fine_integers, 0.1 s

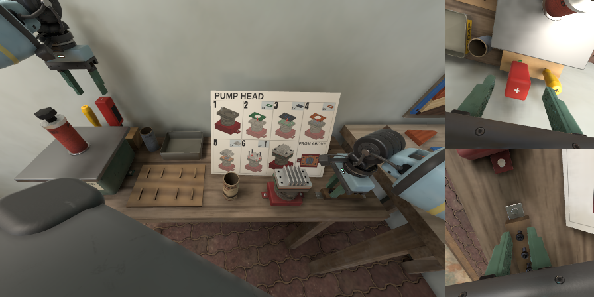R 576 -194 820, 0 1 -100, 92 40 1, 22. L 462 615 1052, 1 0 -100, -43 90 0, 68. Base. Head 24 47. Camera 191 32 1298, 62 28 -73, 41 -91 0
57626,-19359,81950,-17236,-26247,-118,2248,46153,61469,105153,-6846,30560,-39,6755,0,0,0,4192,8209

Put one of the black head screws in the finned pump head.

57625,-19348,81967,-17239,-26244,-134,48,46150,61475,105147,-6847,30561,-40,6755,2,0,0,4185,8203
